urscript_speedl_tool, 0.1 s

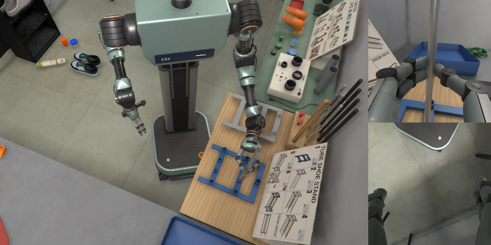R -257 1276 694, 1 100 0, 62 -1 -79, 126, tips 0 -75 146, 12 74 147, -12 74 147. L 264 1163 402, -28 0 -96, -96 -1 28, 6, tips 0 13 145, 12 -9 146, -12 -9 146. Base. Camera 1334, 0 88 48, 100 0 0

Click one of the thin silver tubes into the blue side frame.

speedl(in_tool([-0.001, -0.004, 0.000, 0.00, 0.00, 0.00]), a=5) # right
rq_move(0) # right
set_thumb([0.000, 0.000, 0.000]) # right
set_index([0.000, 0.000, 0.000]) # right
set_middle([0.000, 0.000, 0.000]) # right
speedl(in_tool([-0.038, 0.001, -0.002, 0.00, 0.00, 0.00]), a=5) # left
rq_move(255) # left
set_thumb([0.000, 0.000, 0.000]) # left
set_index([0.000, 0.000, 0.000]) # left
set_middle([0.000, 0.000, 0.000]) # left
set_base([0.000, 0.000, 0.00])
